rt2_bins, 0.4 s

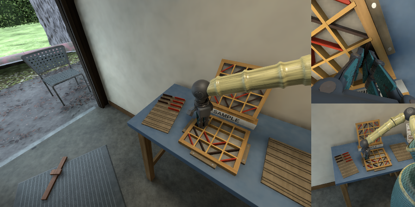R 707 -207 38, 6 -19 -98, 97 26 1, 10. Base. Camera 172 -46 609, 76 13 -64, 14 -99 -4

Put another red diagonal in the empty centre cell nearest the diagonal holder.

0 128 129 136 128 129 127 209 128 128 128
